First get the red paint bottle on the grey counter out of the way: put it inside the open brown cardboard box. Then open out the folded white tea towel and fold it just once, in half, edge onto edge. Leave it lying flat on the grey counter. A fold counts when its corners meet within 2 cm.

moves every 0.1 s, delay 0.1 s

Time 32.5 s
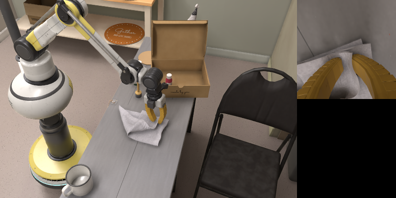C544 R507758483509600496588490454009e421634520

R495503502500500500495
R495503502
R495503503
R495503503
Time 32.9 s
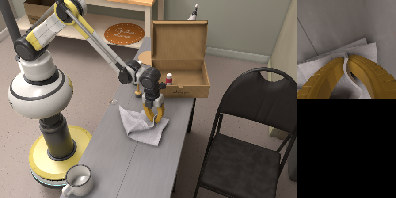C544 R505759484509600496588490454003e420633520

R497503502500500500490
hold
hold
R494494500500504500500
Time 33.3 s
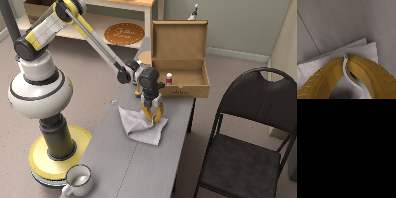C544 R504759484509599496588490454002e420633521

R487485499501509500500
R479473498501514500500
R474464497502518500500
R470461497502521499500
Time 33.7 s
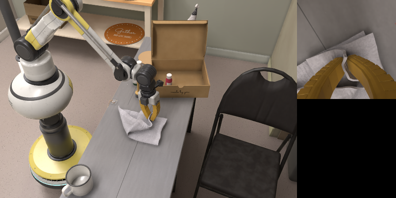C544 R500753484509600496582490444002e415628522

R468462496502523499500
R466467495502525500500
R465475494503526500500
R465484492503528500500
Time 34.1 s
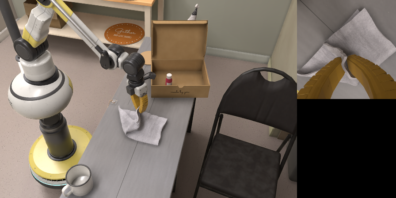C544 R487738482508600496560492421002e401616525

R465490491503528500500
R465494491502528501500
R466497490502528501500
R467498489502529501500
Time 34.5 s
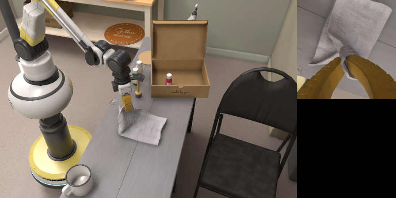C544 R472733479507600497525495403002e391611527

R470499487502528500500
R474500483502528501500
R478501480502528501500
R482503477502528501500
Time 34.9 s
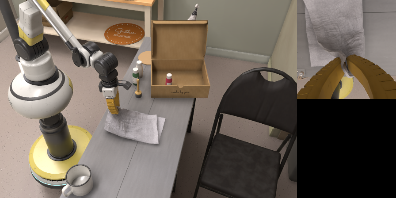C544 R460732473506600497484498401001e385608527

R485504475502528501500
R487505473501528501500
R488505472501528500500
R488506472501528500500
